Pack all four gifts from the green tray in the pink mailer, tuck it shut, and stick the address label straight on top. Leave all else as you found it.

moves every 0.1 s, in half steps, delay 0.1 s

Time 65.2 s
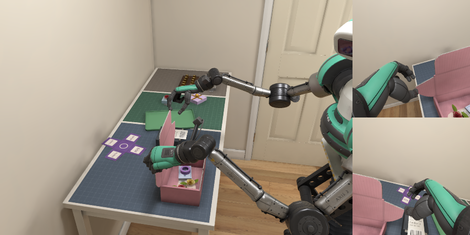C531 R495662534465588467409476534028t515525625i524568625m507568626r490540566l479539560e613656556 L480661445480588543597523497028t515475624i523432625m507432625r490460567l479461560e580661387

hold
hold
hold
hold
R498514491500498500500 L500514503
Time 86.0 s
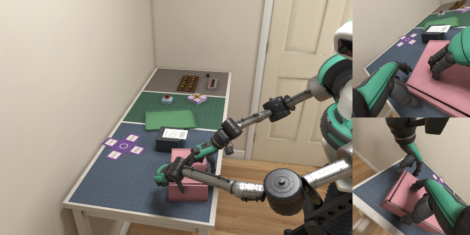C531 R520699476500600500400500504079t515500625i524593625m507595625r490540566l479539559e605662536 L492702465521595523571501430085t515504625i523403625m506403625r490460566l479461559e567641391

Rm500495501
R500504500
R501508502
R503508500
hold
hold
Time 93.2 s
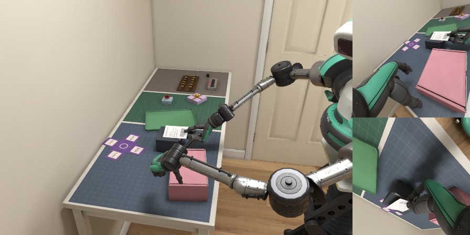C531 R510699551402512518512599498000t514540624i523548625m507554624r490540560l479540554e621636574 L490685459521595523571501430085t515504625i523403625m506403625r490460566l479461559e566635384

R545430494502500514500
R543434493503500513500m500495498r500501497l500501498
R527458495
R510482499
Ri500499500r499501499l500501499
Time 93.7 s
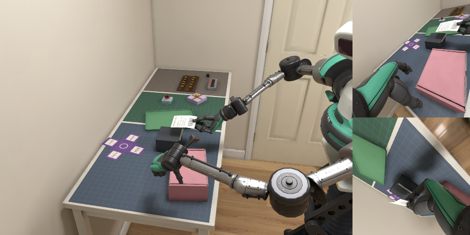C531 R519686549402504518504600499000t514539625i523548625m507553625r491541557l479541552e629632579 L490685459521595523571501430085t515504625i523403625m506403625r490460566l479461559e566635384

hold
R501500494 L501498502t500499500i500503500m500502500
R504498476500496500500e490496498 L504494507498506504500t500493500i500509500m500508500
R504496452500492500500t503512496i499495498m499495497r500501499 L507490518495512507500t500489500i500512500m500512500
R504494424500488500500 L509486529495520509500t500490500i500512500m500512500e491488518
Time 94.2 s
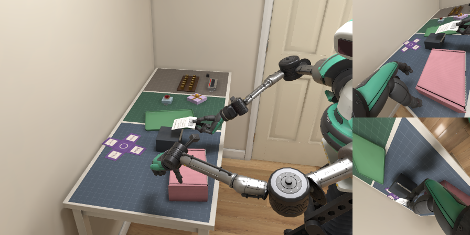C531 R519686545401504516504600499000t515541624i524550626m507553625r490542556l478542551e628631579 L491684460520596521568502427071t515497625i523412625m506410626r490460566l479461559e566635385

R506494401500484500500 L507484536493526514500t500491500i500512500m500512500
R507494390500482500500 L503484541492528515500t500490500i500512500m500512500
R509498389500480500500 L503488544490528516500t500491500i500505500m500505500
R510500387500480500500 L503486547492528515500t500491500i500505500m500506500
R510504390500480500500 L506488547492528515500t500500499m500503500
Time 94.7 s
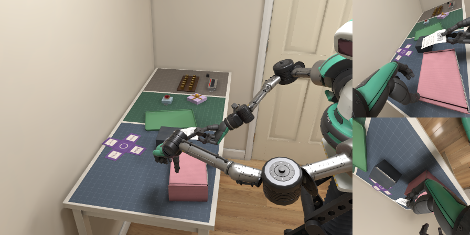C531 R520685517400504500504600500000t515541624i524550626m506553624r490543556l478542551e619635573 L492681470511599510549504413043t515483625i523425625m506424626r490460566l479461559e563632394

R507510390500482500500 L509492545492528515500t501492498i500508499m500508498r500500498l500499499
R501514395500482500500 L509494542492528515500t500497500i500501500m500501500r499500500l501500500
R498512410500484500500 L509494536492524512500t501492499i500503499m500504499r500500499
R497508434500488500500 L509496526495518509500t500500501i500497501m500498501r500500501l500500501
R500504466 L506498513497508505500i500498500
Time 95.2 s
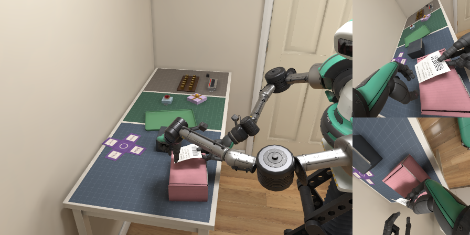C531 R520688493401504486504600500000t515541624i524550626m506553624r490543556l478542551e609641563 L493679480501600502528502404031t516476624i523430625m506430625r490460565l479461559e562630402

R501502489
L500498500500500500500
hold
hold
R498502501499504496500 L503504510
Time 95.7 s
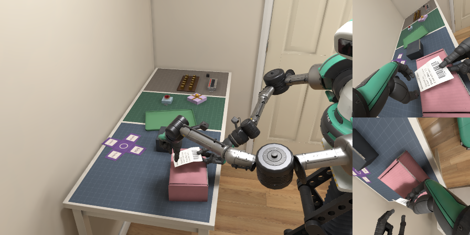C531 R520688491401504485504600500000t515541624i524550626m506553624r490543556l478542551e609641563 L494679481500600502527501404036t515479625i523428625m506428625r490460566l478461560e562630403

R497504500499510490500 L506510523
R496508498502516483500 L511516535
R496510498502518477500 L515520540500502500500
R494510499503514472500 L516524531
R496508498502510467500 L514524520
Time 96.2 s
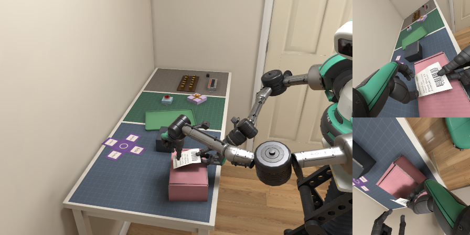C531 R519691492402520497520598500000t515541624i524550626m506553624r490543556l478542551e604640558 L497683488501600502526501404036t515479625i523428625m506428625r490460566l478461560e562632408

R496504498501504463500 L512524508e502506496
R497502500502502462500 L514522504
R497502500502500467500 L510520499
R497500500501500476500 L509514498
R498500501500500487500 L504508499
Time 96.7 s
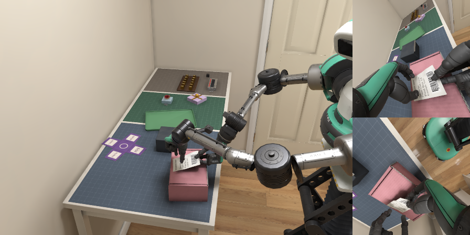C531 R519693492412547500547588500000t515541624i524550626m506553624r490543556l478542551e598636553 L499689489500600502526501404036t515479625i523428625m506428625r490460566l478461560e563634407

hold
hold
hold
R505500496500506500500 L502502499
R506500492500512500500 L502508499
R509500490500514500500 L503512500
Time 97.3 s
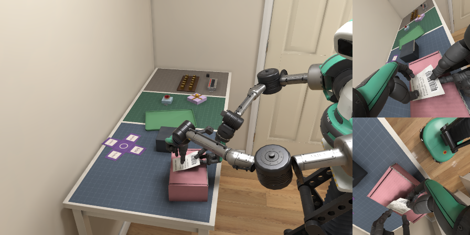C531 R519693491412548502548588499000t515541624i524550626m506553624r490543556l478542551e597637552 L500690489500600502526501404036t515479625i523428625m506428625r490460566l478461560e563634407

R509500492500514500500 L503510500
hold
R503498497500504500500
R500498500
hold
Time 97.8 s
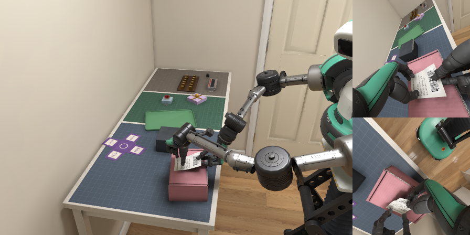C531 R521693490413548509548588495000t515541624i524550626m506553624r490543556l478542551e596637550 L500691489500600502526501404036t515479625i523428625m506428625r490460566l478461560e563635407

L500502500
L500512500
L503524500
L502528499
L500524500
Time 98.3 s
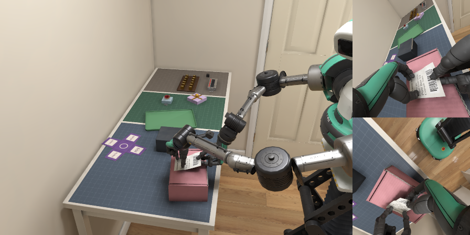C531 R521693490413548509548588495000t515541624i524550626m506553624r490543556l478542551e596637550 L500695489501600502526501404036t515479625i523428625m506428625r490460566l478461560e564637408

L500512500
Lm500499500
hold
hold
Rt501506498i499497499m500498499
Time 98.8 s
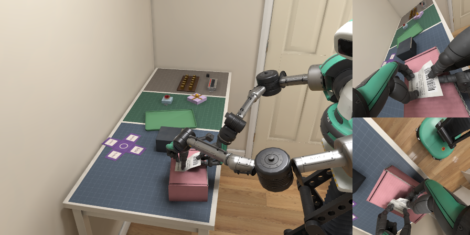C531 R521693490413548509548588495000t515541624i525551626m506553624r490543556l478542551e596637550 L500697489500600502526502404035t515479625i523428625m506428625r490460566l478461560e564637408

Rt500499500i500501500m500499500
Rm500501500
Rt500498500i500502500m500502500 Lt500500499m500498500
Rt500498500i500503500m500503500
Rt500497500i500503500m500503500
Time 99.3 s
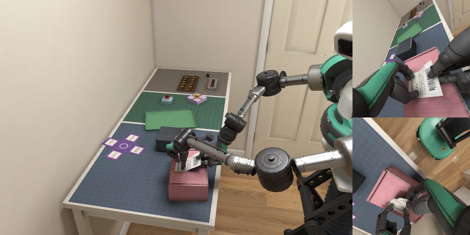C531 R521693490413548509548588495001t515538624i525553626m506555624r490543556l478542551e596637550 L500697489500600502526502404036t515479624i523428625m506428625r490460566l478461560e564637408

Rt500493500i500511500m500508501r500500503l500500502 Lm500498501
Ri500512499r500499503l500499503 Lt500497500i500501500m500500501
Rt500496500i499510499m500506501r500498507l501498506 Lt500492499i500503500m500503500r500500498l501500498
Ri499503499m500504500r500499504 Lt501487498i500506499m500506499r500500497l501500497
R506500501i499498500r500499503l500500503 Lt500503501i500499501m500499501r500500501l501500500
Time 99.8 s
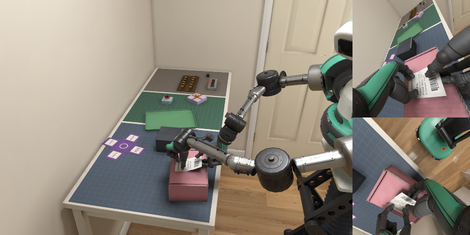C531 R521693490413548509548588495018t515532624i524566625m506564625r490541562l479540556e596637550 L500697489500600502526502404026t515471623i523431625m506430624r490460564l479461558e564637408

R514500498i500496501r500500502l500500502 Li500497501m500497501r500500502
R528498500r500500502 Li500495501m500495502l500500502
R543494501i500497500r500500502 Li500496500m500496501
R551492512m500498500r500500502l500500501 Lt499502500i500497500m500497501
R556490524498500501500i500497499m500497500 Lm500499500
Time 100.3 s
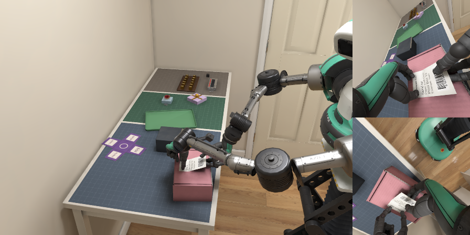C531 R528692491413548509548588495017t515532625i524563626m506565625r490541565l478540559e599637554 L500697489501600502526502404036t516478624i523427625m506427626r490460566l479461560e564637408

R559484537500500503500m500497500 L502498499i501500500m500501500
R563480544501500504500i500500499l501499501 L506488501i500501500
R560480544502500506500i500501500e545482551 L506482501
R551484536502500506500e539480543 L506478501
R533488524e529488528 L516484500
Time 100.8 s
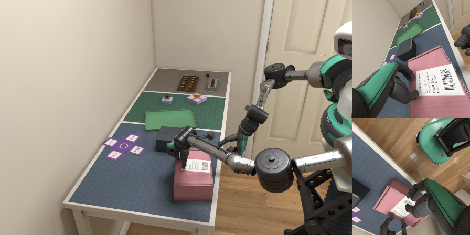C531 R543688501411544508544590496015t515532625i524562625m506562625r490541566l479539560e610634567 L501694489500600502527501404037t515479624i524427625m506427626r490460566l479461560e564636406

R515494511 L533494499
L537506498
L530514498
L517520499
L508522501
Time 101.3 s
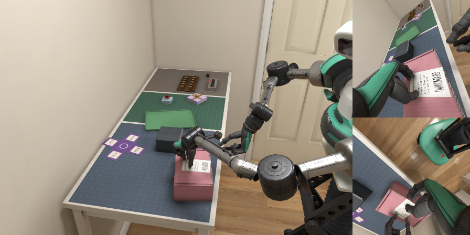C531 R545687502411544509544590496015t515532625i524562625m506562625r490541566l479539560e612634568 L508695489500600502527501404037t515479624i524427625m506427626r490460566l479461560e564638400

R500500500498500501500 L504518502
hold
L504504499t501499500m500499500
R500500500 L509498498
L517488499t501499500
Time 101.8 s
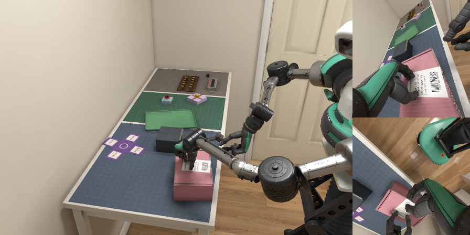C531 R545687502410544508543590495015t515532625i524562625m506562625r490541566l479539560e612634569 L509697489500600501526501404037t515479624i524427625m506428625r490460566l479461560e565639400

L523480499t501499500
L530480498e497488474
L534492497
L531506500
L520518502
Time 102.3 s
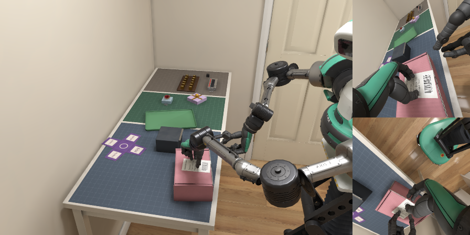C531 R545687502410544508543590495015t515532625i524562625m506562625r490541566l479539560e612634569 L516694489500600502527502404036t515478624i524427625m506428625r490460566l479461560e565637394

L510522499
L506518501
L503510500
hold
L502510499
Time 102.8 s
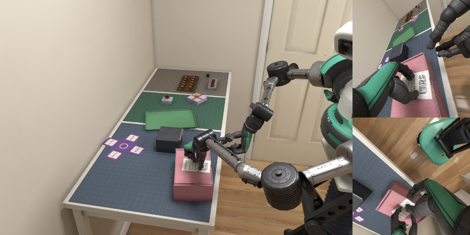C531 R545687502410544508543590495015t515532625i524562625m506562625r490541566l479539560e612634569 L518697489500600502527502404036t515478624i524427625m506428625r490460566l479461560e565639394

hold
Lt500501500
hold
hold
L500508497500498500500t501500501
L500508497500494500500
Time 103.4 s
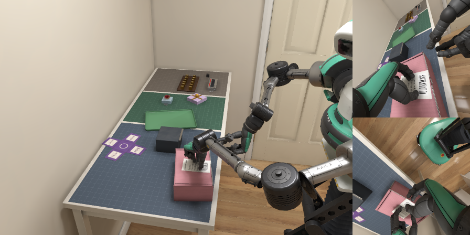C531 R545687502410544508543590495015t515532625i524562625m506562625r490541566l479539560e612634569 L518697489500600502527502404036t515479624i523428625m506428625r490460566l479461560e565639393

L499508498500490500500
L499508498500488500500m501500500
L497508500500488500500
L497508500500490500500
L496508501500492500500
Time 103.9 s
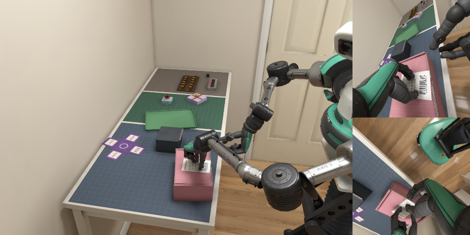C531 R545687502410544508543590495015t515532625i524562625m506562625r490541566l479539560e612634569 L517697489500600501536501407036t514479625i523428625m507428625r490460566l479461560e565639393

L493508501m499500501
L492508499t502500500
L492508499t501499499
Lm499498500
L496508498500498500500
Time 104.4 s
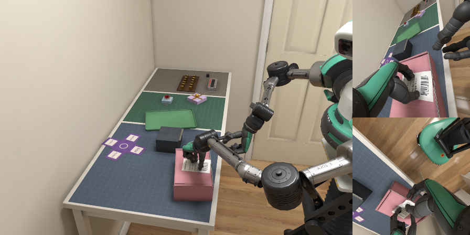C531 R545687502410544508543590495015t515532625i524562625m506562625r490541566l479539560e612634569 L516697489500600502537502407036t516480624i523428625m506430625r490460566l479461560e565639394

Lt499498500
Lt499498500m500497501
L497504497
L499488498t498498500
L503472500500502500500
L517468502500512500500t499500500
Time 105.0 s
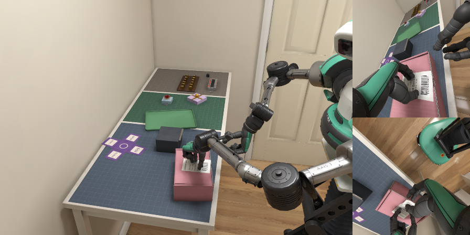C531 R545687502410544508543590495015t515532625i524562625m506562625r490541566l479539560e612634569 L516695489500600502538502407036t515478624i524427625m506426626r490460566l479461560e565638393

L536480499500524500500t500501500m501501500
L547492497500532500500e501496486
L546500496500532500500m500501500e503498487
L530510498500522497500
L513522500500510497500
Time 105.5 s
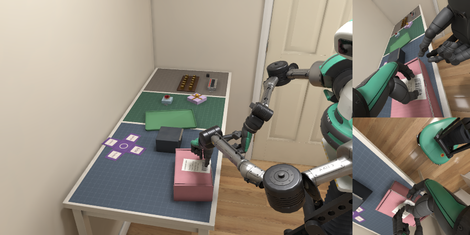C531 R545687502410544508543590495015t515532625i524562625m506562625r490541566l479539560e612634569 L525693488500600502516502401036t515479624i524427625m506427626r490460566l479461560e565637390

L503528500
L500526500
L500516500
hold
hold
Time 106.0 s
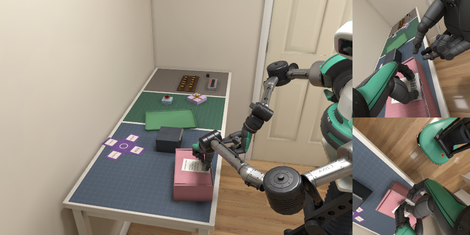C531 R545687502410544508543590495015t515532625i524562625m506562625r490541566l479539560e612634569 L526697489500600503515502401036t515479624i523428625m506428625r490460566l479461560e566639390

hold
hold
R499494506t500495500i500506500m500505500 L500492497497492500500t500506500i501493500m501494500
R500486513t500489500i500511500m500511500 L501474494497486500500t500511500i501486500m501486499
R499476521t500484500i500516500m500516500 L496448485500482500500t500516500i500481499m500482499
R501472526t500482500i500517500m500517500 L491434471500484500500i500488500m500488500
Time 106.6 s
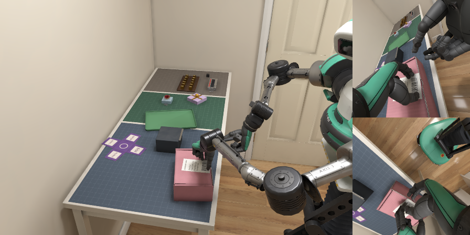C531 R545685504410544508544590495035t515522625i524572625m506572625r490541566l479539560e614632570 L525692487501600502522502403059t515488624i524415625m507415625r490460566l479461560e566637388

R502470527m500512500 L485428450500490500500i500496500m500495500
R502470527 L483428436500496500500e506464448
R499468527 L481428430m500501500e509462445
R499470524 L482432432
R501476523 L484444443
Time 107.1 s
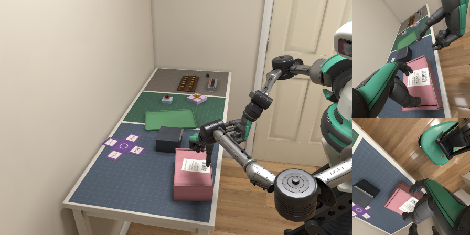C531 R545677511411544508544590495059t515509625i524584625m506584625r490541566l479539560e619628575 L521674472500600502527502404070t515496624i524411625m507411625r490460566l479461560e568629375

R500482518 L487458459
R501490510 L495478478
hold
R500498500
L498500501
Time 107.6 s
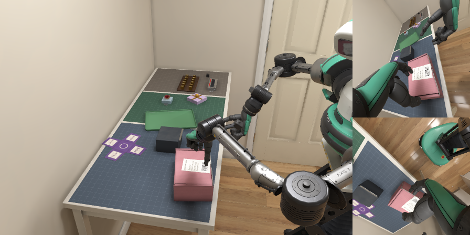C531 R546675513411544508544590495060t515509625i524584625m506584625r490541566l479539560e620627576 L520669466500600502527502404070t515496624i524411625m507411625r490460566l479461560e569627372

hold
hold
hold
hold
hold
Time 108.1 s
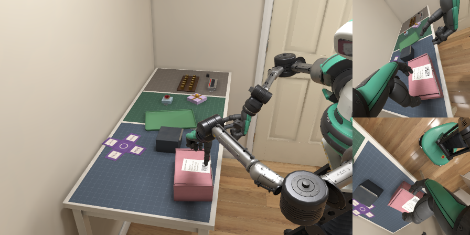C531 R546674513411544508544590495060t515509625i524584625m506584625r490541566l479539560e620627576 L519669466500600502527502404070t515496624i524411625m507411625r490460566l479461560e569627372

hold
hold
hold
R500500500
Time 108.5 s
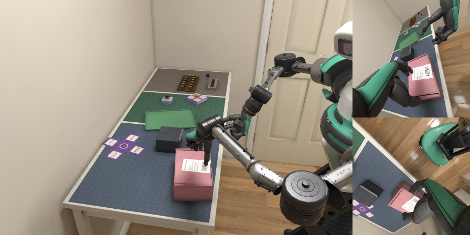C531 R546674513411544508544590495060t515509625i524584625m506584625r490541566l479539560e620627576 L519669466500600502527502404070t515496624i524411625m507411625r490460566l479461560e569627372

done
